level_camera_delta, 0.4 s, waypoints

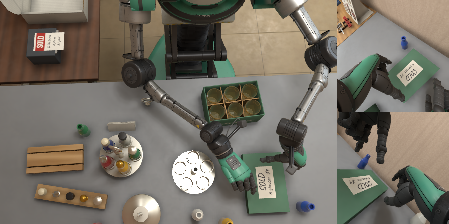R 267 1092 69, 32 81 -50, 44 -59 -68, 36, tips 15 12 125, 15 81 126, 6 43 74, -10 40 66, -22 39 59. L 370 1049 129, -33 93 -15, -93 -29 23, 71, tips 15 13 123, 15 -103 125, 6 -43 74, -10 -40 65, -22 -39 59. Base. Camera 1182, 1 96 28, 100 -1 0

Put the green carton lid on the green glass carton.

R500500500500500500501t500500500i500500500m500501499r500500500l500500500 L507548467506473496501t500500500i500497499m500500500r500500499l500500500 B500500500
